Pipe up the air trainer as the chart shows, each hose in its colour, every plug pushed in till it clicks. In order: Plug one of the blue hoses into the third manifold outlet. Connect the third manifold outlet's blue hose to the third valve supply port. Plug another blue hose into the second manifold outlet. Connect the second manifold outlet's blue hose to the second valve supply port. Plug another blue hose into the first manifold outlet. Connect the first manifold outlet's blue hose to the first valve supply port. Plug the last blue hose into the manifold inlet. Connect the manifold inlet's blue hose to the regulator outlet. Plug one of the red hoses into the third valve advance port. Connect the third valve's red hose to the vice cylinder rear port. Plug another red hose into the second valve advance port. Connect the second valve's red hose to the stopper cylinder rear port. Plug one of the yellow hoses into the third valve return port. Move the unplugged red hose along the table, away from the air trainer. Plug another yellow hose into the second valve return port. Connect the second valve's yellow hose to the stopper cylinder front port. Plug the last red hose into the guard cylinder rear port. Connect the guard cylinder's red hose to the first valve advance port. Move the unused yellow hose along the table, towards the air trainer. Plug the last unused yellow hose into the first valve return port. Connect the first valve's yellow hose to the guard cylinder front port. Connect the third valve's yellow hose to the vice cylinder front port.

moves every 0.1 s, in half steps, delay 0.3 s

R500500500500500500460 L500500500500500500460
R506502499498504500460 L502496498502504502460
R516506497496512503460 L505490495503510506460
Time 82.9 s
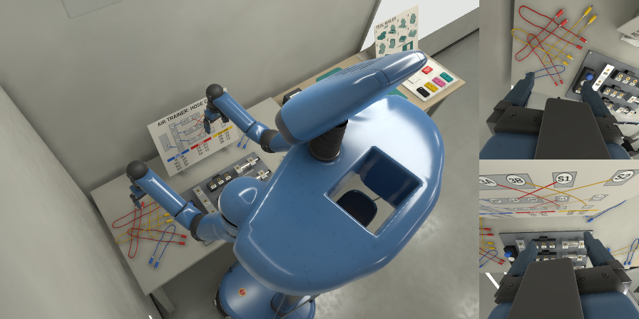C558 R491829506500600500572500570094e551785455 L424831411500600500572500570094e485797366

R532514496491524508460 L512480490506520511460
R549524493486540511460 L519468484512532518460
R566530491480550514470 L525458481517542523462
R572534492479556516500 L528452478519548525500
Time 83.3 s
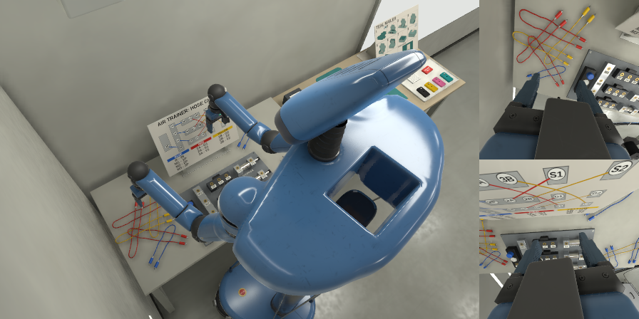C558 R493830506498600498576503565070e552786455 L424829410497600502576501565067e486798365

R572536492479558518500 L530450476519552527500
R572536492479558516500 L530450478519552527500
R572534492477558517500 L528452478517550527500
R570534495477560517500 L528452478517550527500
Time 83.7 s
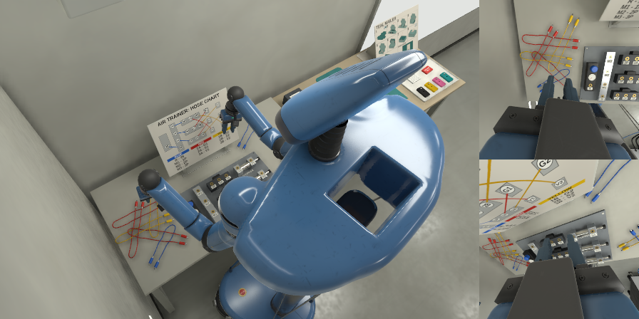C558 R507837504484598487594520529033e565794453 L430820406483597519592509538022e496803358

R571536497479560516500 L533450479519552527500
R571536497479558516500 L533448479519552527500
R571534497479558516500 L533452479517548525500
R571534497479558516500 L531456480517544523500
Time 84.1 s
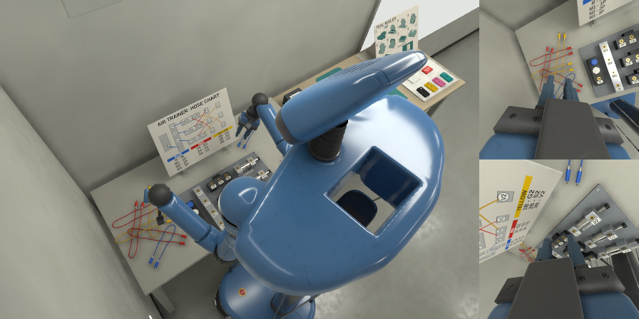C558 R523845503464592482592533481033e580801445 L437809401475588541596527503022e506806349

R573534498479558516500 L524466485514536518500
R571534501478558514500 L515478491508524511500
R571536501478558514500 L506490497503512506500
R573536500479558516500 L502496500
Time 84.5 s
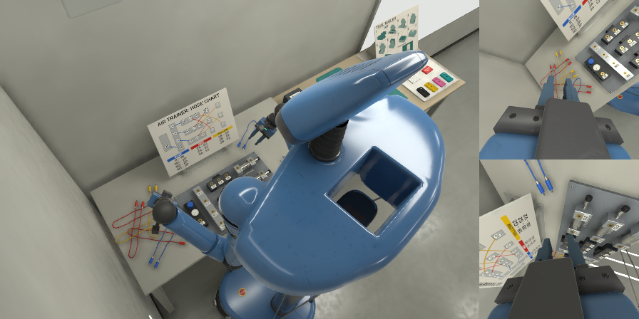C558 R539853502445583488569537437033e591805433 L444798396477576560585546475022e513807344

R574536502479558516500
R576536502479560516500
R576534502478560514500
R576534502478558514500
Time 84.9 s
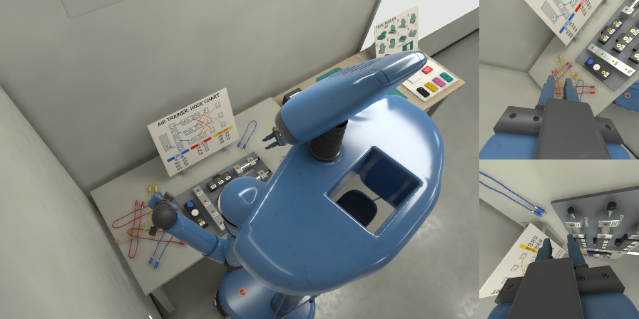C558 R555860502433574503529530409033e596807423 L445796395479574564581550469022e514807343

R576536502478556514500
R574538502480554514500
R560540503484544511500
R543544502487532509500
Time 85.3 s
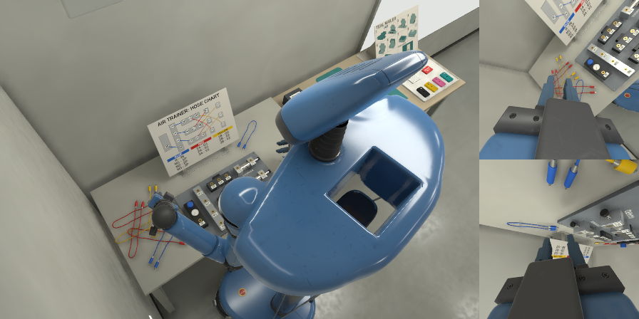C558 R572868503429567522482514403033e596807415 L445796395479574564581550469022e514807343

R525546501493518503500
R510544500498508500500
R502532500
R500520500
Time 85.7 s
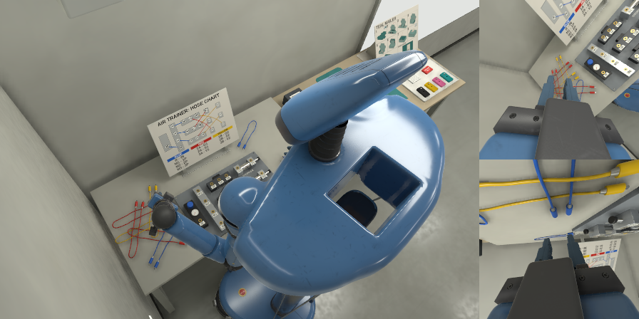C558 R584877503432564536453500411033e595807415 L445796395479574564581550469022e514807343

R500510500
hold
hold
L500500500
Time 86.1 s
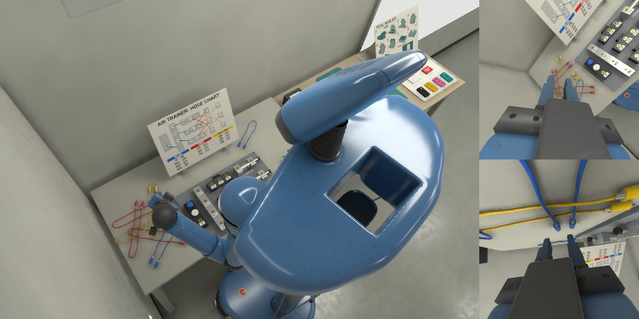C558 R585884503433564537452500412033e596807417 L445796395479574564581550469022e514807343

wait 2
R500500500500500500491
R500504500503498506500
R500508500506498509500
R500508500506500511500
R500506500507498513500
R500506500506498511500
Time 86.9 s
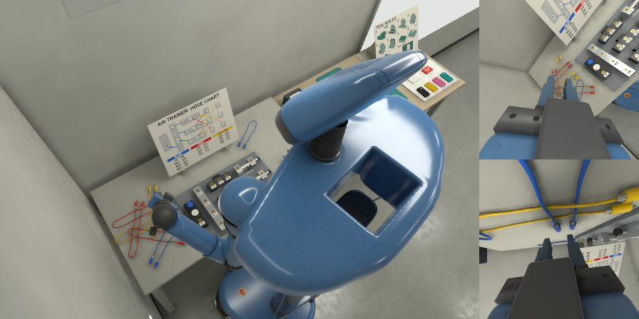C558 R585884503432563537452500412033e596807418 L445796395479574564581550469022e514807343

R500508500
R500510498500500502500
R500512498
R500510500
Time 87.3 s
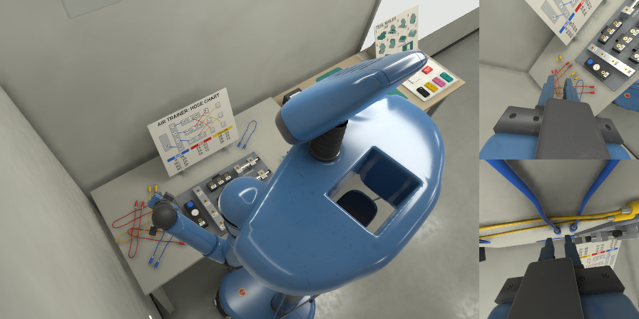C558 R585886503426555539453500412024e599807422 L445796395479574564581550469022e514807343

R500510500
R500510500
hold
hold
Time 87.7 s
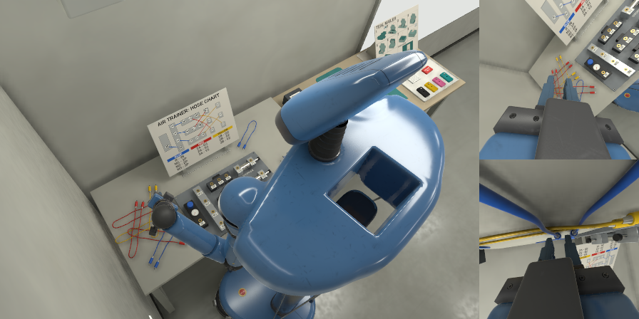C558 R585889503426554539453500412024e600807424 L445796395479574564581550469022e514807343

R500500500500500500476
hold
hold
hold
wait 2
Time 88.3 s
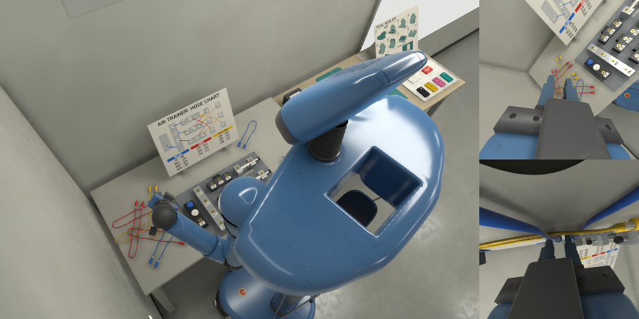C558 R585890503426554539453500412024e600807425 L445796395479574564581550469022e514807343

hold
hold
R502490498
R502478498
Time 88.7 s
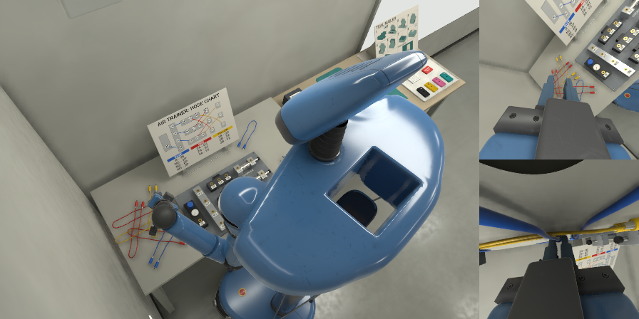C558 R585890503426554539453500412012e600807425 L445796395479574564581550469022e514807343

R502458500
R502438502501500504500
R500414498503496526500
R498396498510494551500
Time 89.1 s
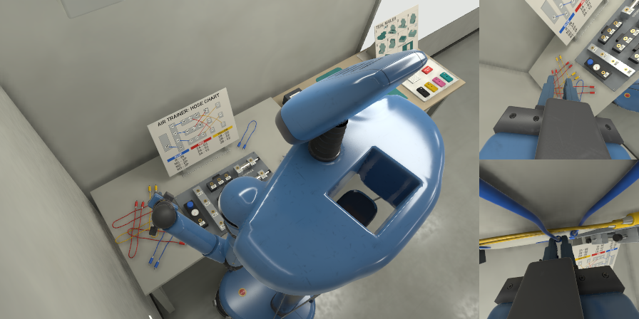C558 R585888503426554539453500412012e599807423 L445796396479574564581550469022e514807343

R500388502516496560500
R502388502520500559500
R504388501525506556500
R504390501529510554500
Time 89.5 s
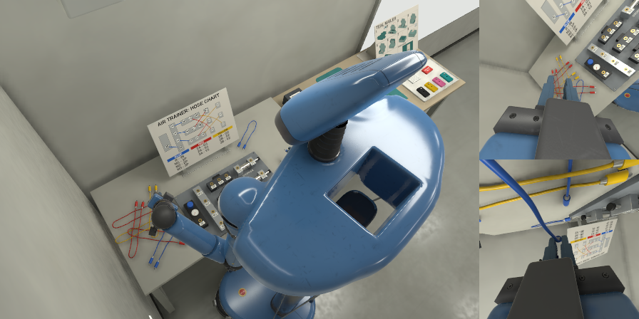C558 R585870503417538539455494411012e598807421 L445796395479574564581550469022e514807343

R504398499527514548500
R506406499527514544500
R506414499526512538500
R506422499523510532500
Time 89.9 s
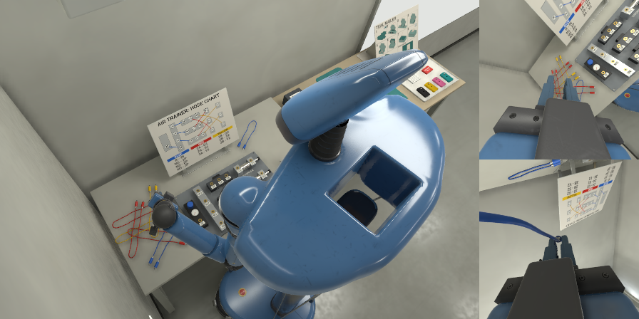C558 R586846503411495545455492411012e598807421 L445796396479574564581550469022e514807343

R506426499522508528500
R506430497521506524500
R505432495520504521500
R503434495520502521500
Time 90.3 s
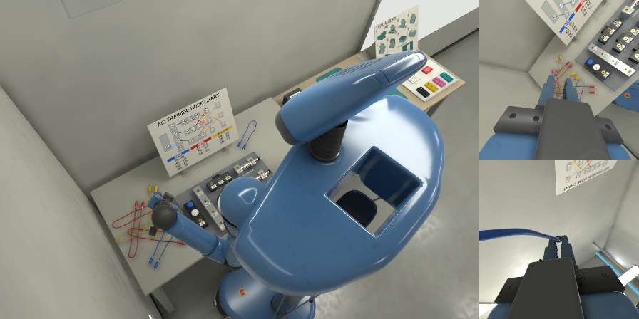C558 R587827503421462549449495414012e596807417 L445796395479574564581550469022e514807343

R503434495520502519500
R503434495521500516500
R503434493521498516500
R501436494521498514500
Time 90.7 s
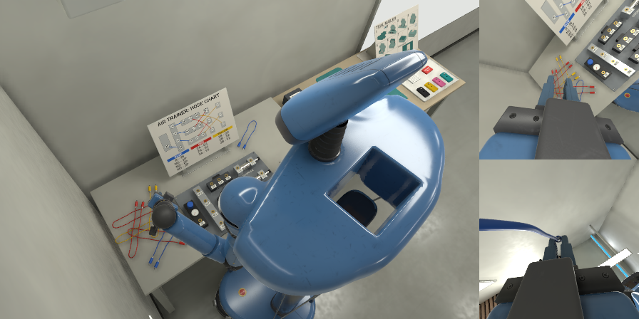C558 R587812502430443544447499415012e594807414 L445796395479574564581550469022e514807343

R501436494521496512500
R501434494521496512500
R500430492523496512500
R500426490525494512500
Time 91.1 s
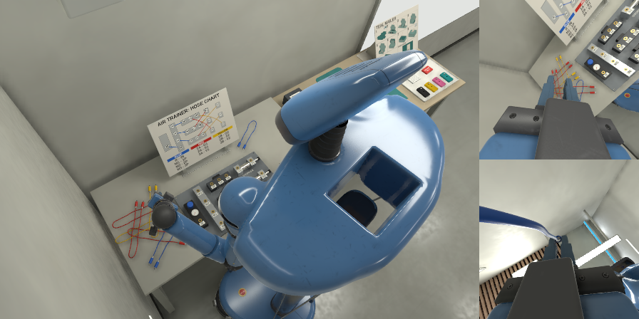C558 R588797500438429533447507415012e594807414 L445796395479574564581550469022e514807343

R500420488528494507500
R498418488533496500500
R498426490530496496500
R498438492524498495500
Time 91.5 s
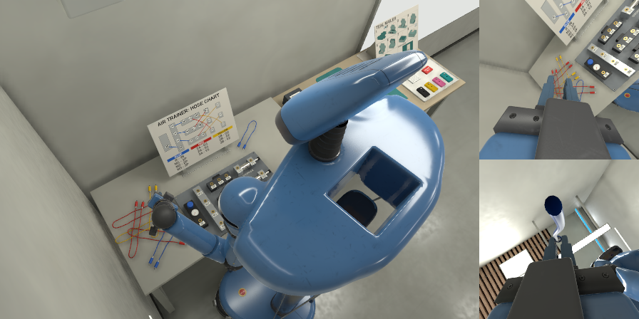C558 R588782499443420518450517415012e595807416 L445796395479574564581550469022e514807343

R499456494516500497500
R499474496
R500486498502500500500
hold
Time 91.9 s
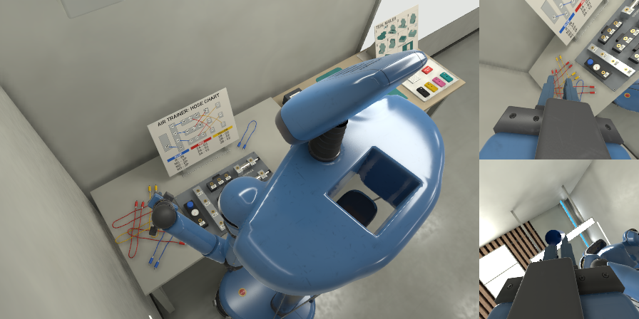C558 R587766497441419499452536420012e597807421 L445796396479574564581550469022e514807343

hold
hold
hold
hold
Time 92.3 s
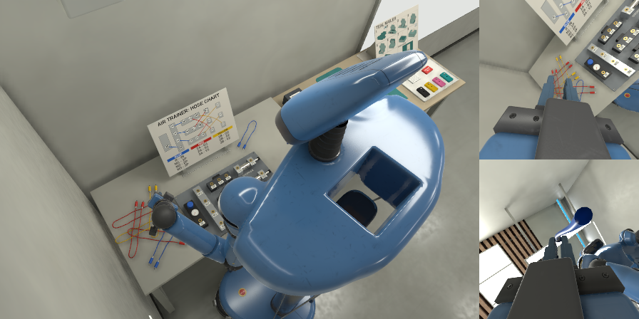C558 R587762496441420496453539421012e598807422 L445796395479574564581550469022e514807343

hold
hold
hold
hold
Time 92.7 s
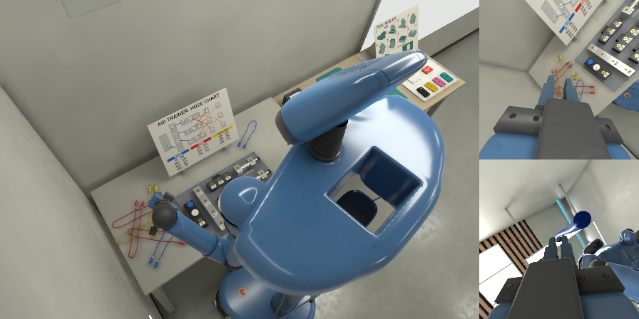C558 R587762496441420496453539421012e598807422 L445796396479574564581550469022e514807343

hold
hold
hold
hold
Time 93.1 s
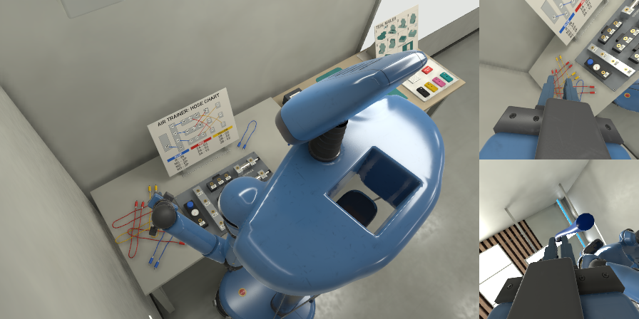C558 R587762496441420496453539421012e598807422 L445796395479574564581550469022e514807343

hold
hold
hold
hold
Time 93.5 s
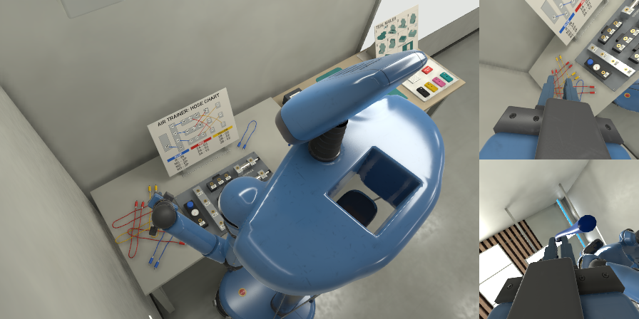C558 R587762496441420496453539421012e598807422 L445796395479574564581550469022e514807343

hold
hold
hold
hold
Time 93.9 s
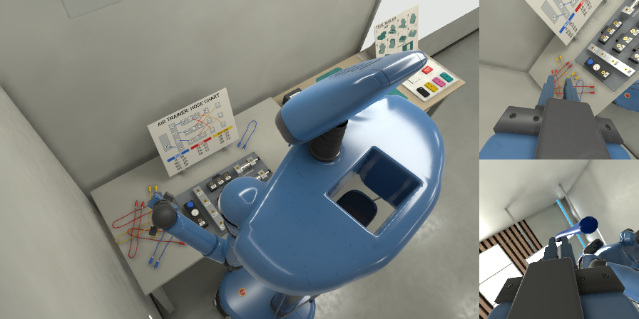C558 R587762496441420496453539421012e598807422 L445796395479574564581550469022e514807343

hold
hold
hold
hold
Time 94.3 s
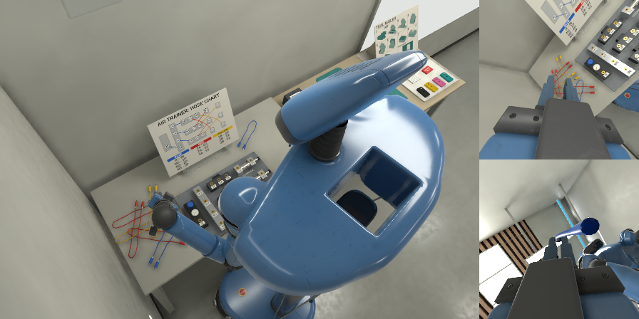C558 R587762496441420496453539421012e598807422 L445796395479574564581550469022e514807343

hold
R493500497
R489500494
R478500490
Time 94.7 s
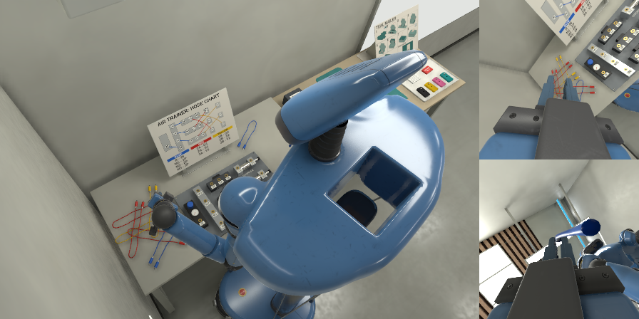C558 R587762496441420496453539421012e598807422 L445796395479574564581550469022e514807343

R466500484
R455500478
R446498472500498500500
R434500466504492501500
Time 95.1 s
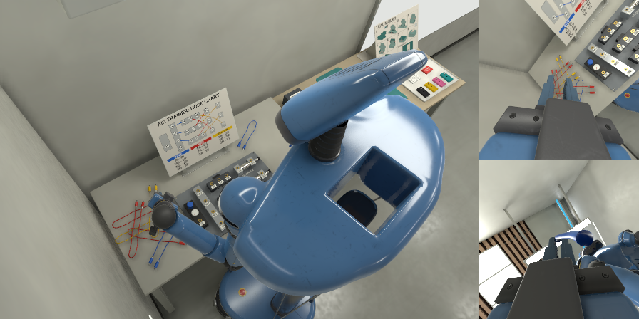C558 R583762495441420496453539421012e597807421 L445796396479574564581550469022e514807343

R423500458511484502500
R411500452515474503500
R402500446519466504500
R391500440520462506500
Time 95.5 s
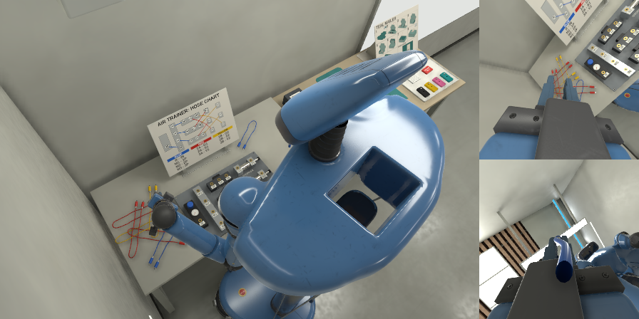C558 R570762488442419492456540420012e595807414 L445796395479574564581550469022e514807343

R381500433520462508500
R375502430520464506500
R370502429519470504500
R368504430526478499500
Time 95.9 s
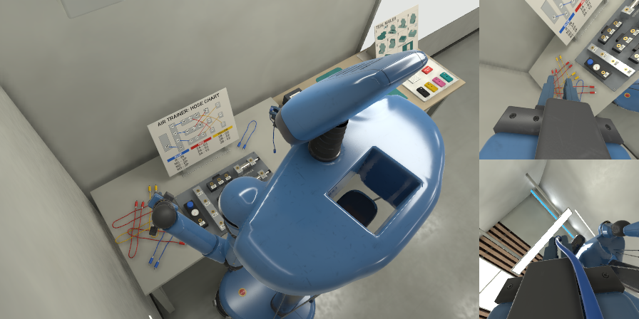C558 R547762475452419467474549417012e596807416 L445796396479574564581550469022e514807343

R366506428538486495500
R364508428549494493500
R364510428560498493500
R364512430566502493500
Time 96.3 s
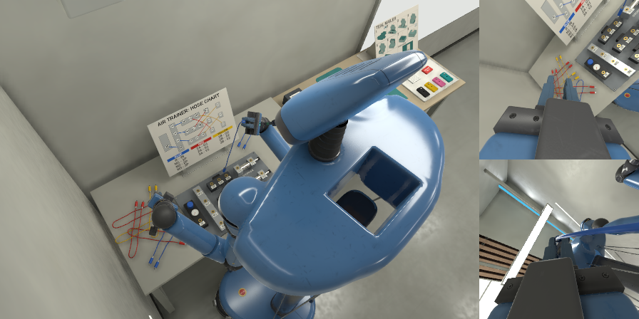C558 R519763460463426444490563423012e589806427 L445796395479574564581550469022e514807343

R364514430569504497500
R365516432569502501500
R365516434568500503500
R366516436564502504500
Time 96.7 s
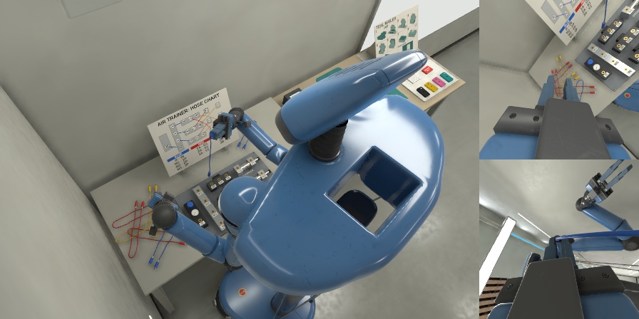C558 R489765444462459417493590458012e573801439 L445796396479574564581550469022e514807343

R366518440558502505500
R371520445548506507500
R376522448536512509500
R385524453527518511500
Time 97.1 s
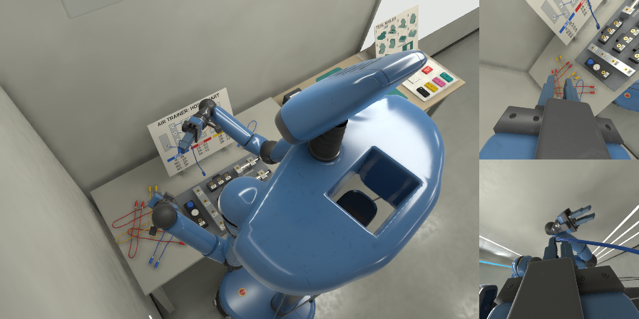C558 R459769429463501407490599504012e551790445 L445796396479574564581550469022e514807343

R394522459521522512500
R408522467521524512500
R419522473523522512500
R433522478522518510500
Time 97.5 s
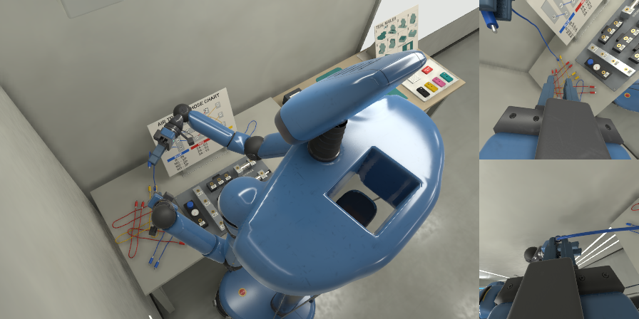C558 R433774418454520413485594530012e534778442 L445796395479574564581550469022e514807343

R444522482522516508500
R457524488520512506500
R468522492515508503500
R479516496511506502500
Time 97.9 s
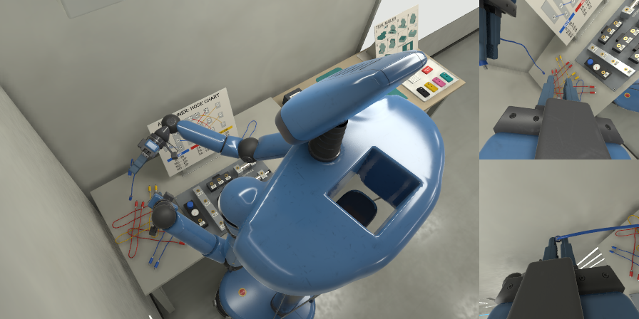C558 R416779411441529424483587546012e528774436 L445796395479574564581550469022e514807343

R490510500509504502500
R496506501
hold
hold
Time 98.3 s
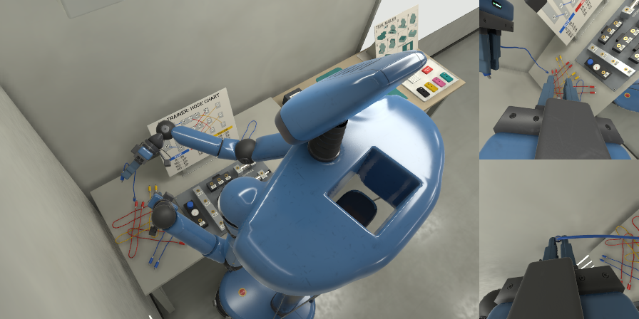C558 R410784409436535431483581556012e525771433 L445796395479574564581550469022e514807343

hold
hold
hold
hold
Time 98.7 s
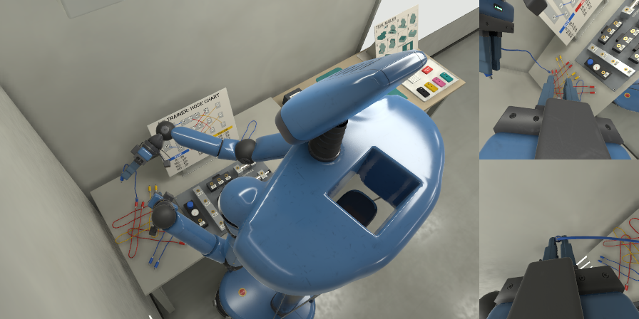C558 R410784409436535432483580557012e525771433 L445796395479574564581550469022e514807343

hold
hold
hold
hold
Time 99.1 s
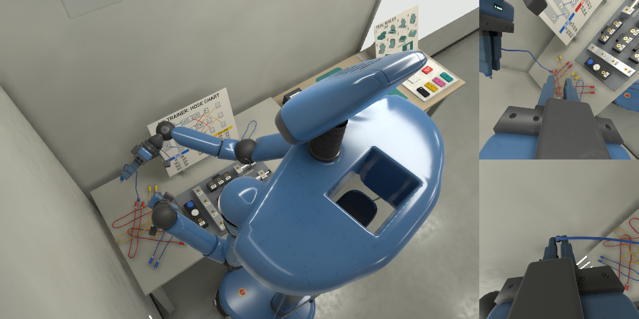C558 R410784409436535432483580557012e525771433 L445796395479574564581550469022e514807343

hold
hold
hold
hold
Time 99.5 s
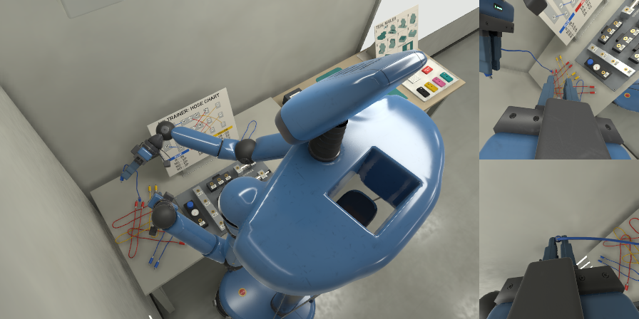C558 R410784409436535432483580557012e525771433 L445796395479574564581550469022e514807343

hold
hold
hold
hold
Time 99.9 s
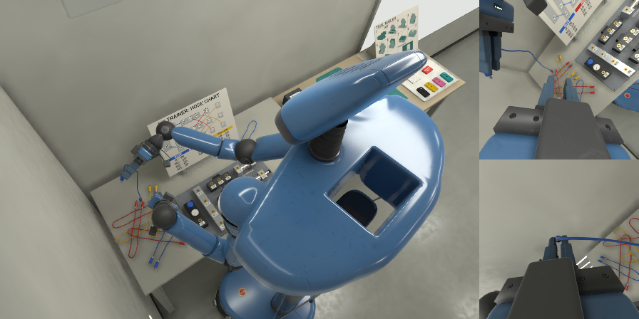C558 R410784409436535432483580557012e525771433 L445796395479574564581550469022e514807343

hold
hold
hold
hold
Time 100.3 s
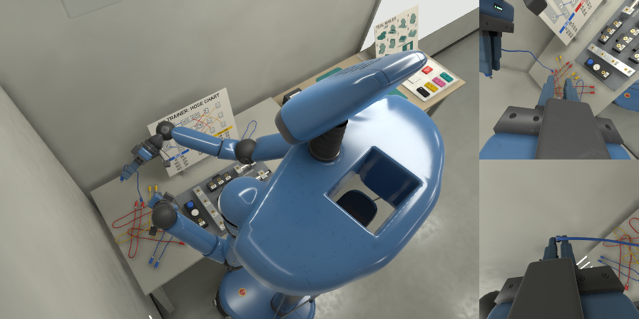C558 R410784409436535432483580557012e525771433 L445796395479574564581550469022e514807343

hold
hold
hold
hold
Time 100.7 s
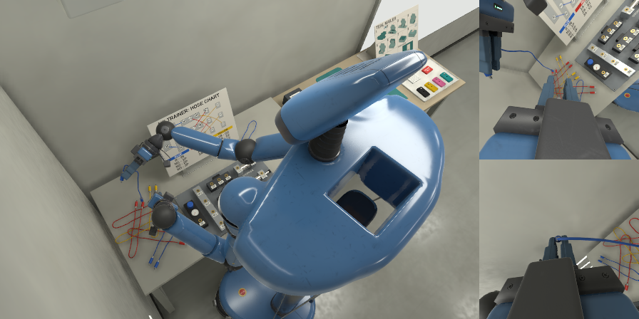C558 R410784409436535432483580557012e525771433 L445796395479574564581550469022e514807343

hold
hold
hold
hold
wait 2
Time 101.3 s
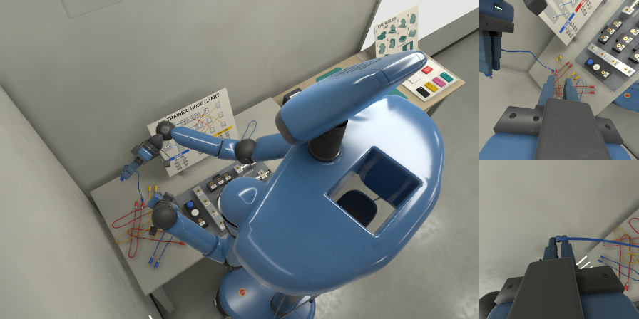C558 R410784409436535432483580557012e525771433 L445796395479574564581550469022e514807343

hold
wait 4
L504514497497494496500
L507530493493486493500
L515556483483476487500
